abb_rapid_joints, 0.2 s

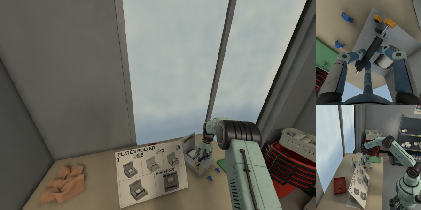R joints 27 48 75 2 53 -50, 544 -280 940, 0 0 -100, 93 37 0, 33, tips 0 -15 148, 25 13 147, -27 13 148. Torso joints 322. Base. Camera 58 187 1609, 89 -23 -39, -25 -97 0
MoveAbsJ [27.1,48.5,75.2,2.2,52.8,-49.8], vmax, fine, tool0;
g_MoveTo 33.3;
Set_thumb [0.0,-15.4,147.8];
Set_index [25.2,13.3,147.2];
Set_middle [-27.1,13.1,147.8];
Set_torso [321.5];
Set_base [0.0,0.0,0.0];

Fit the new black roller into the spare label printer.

MoveAbsJ [27.4,49.1,74.7,2.8,52.9,-50.4], vmax, fine, tool0;
g_MoveTo 18.0;
Set_thumb [0.0,-10.2,145.8];
Set_index [25.5,10.0,146.8];
Set_middle [-27.4,10.1,147.4];
Set_base [-0.2,-0.2,0.0];
